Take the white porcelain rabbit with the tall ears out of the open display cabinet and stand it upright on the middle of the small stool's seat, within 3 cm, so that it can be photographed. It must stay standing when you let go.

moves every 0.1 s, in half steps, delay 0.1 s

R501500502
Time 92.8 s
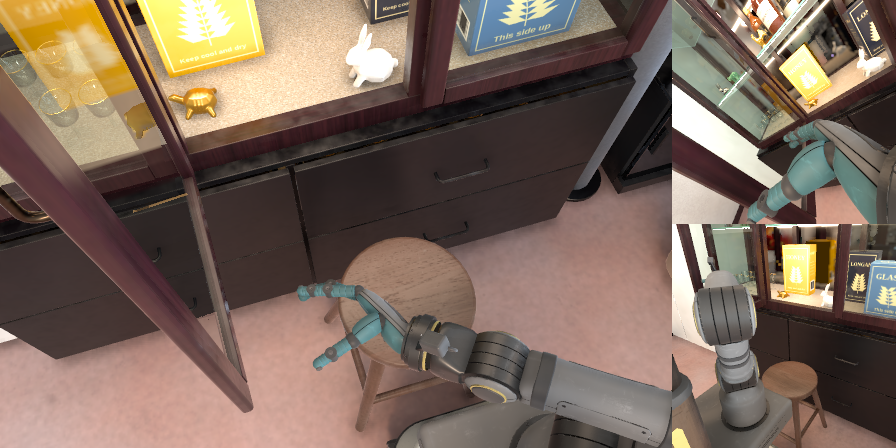C563 R485678306404508474476521595081t513490603i518589604m503590605e610664264

Rt500499500i500502500
Rt500493497i500508496m500505498
Rt499487493i500515491m500512493
Rt500483488i500518488m500514490
Rt499485489i500516488m500514490
Rt499491491i500511490m500512491
Rt500495495
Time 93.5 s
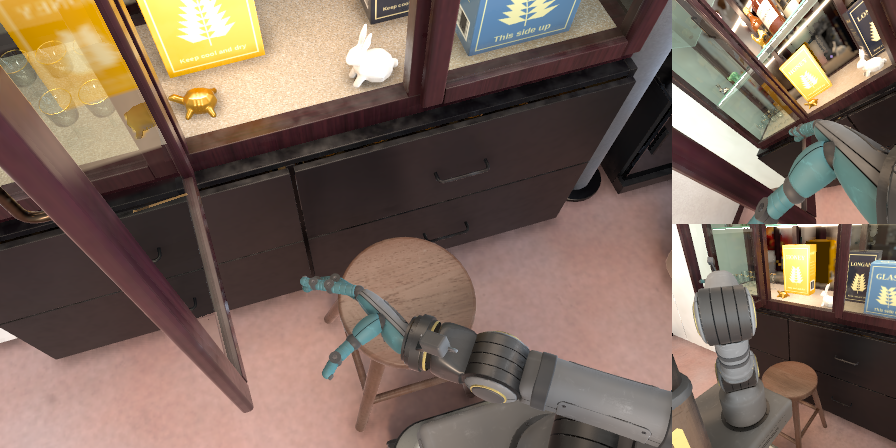C563 R485678306404508474476521595081t512473593i518605596m503603596e610664264

Rt501498498
Ri500499501m500499501
R500500506503500497500t501504504i500495504m500494504
R500504515508500493500
R501508525517500486500i500494504m500495504
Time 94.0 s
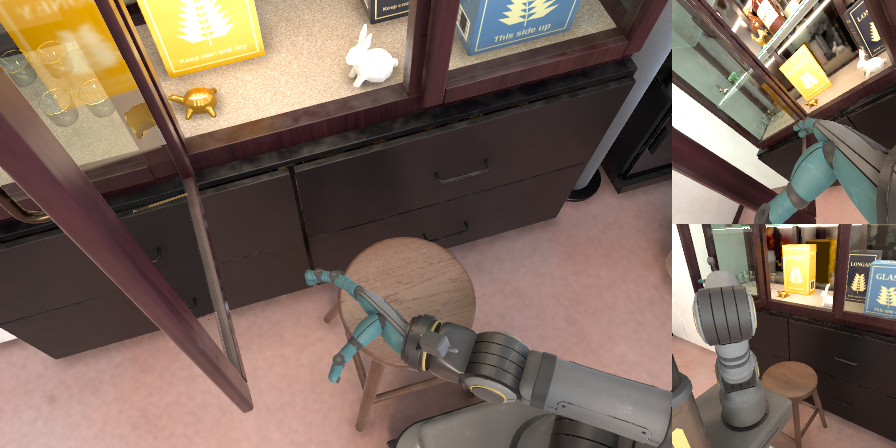C563 R485678306404509474476520595081t513469590i518608591m503609593e610663264

R502514533523502478500t500503502i500495504m500495504
R500516540528502475500t500502502i500495504
R499516544531500471500t500502502i500497502
R500518548532500469500t500503502
R501518550532500467500t500503502
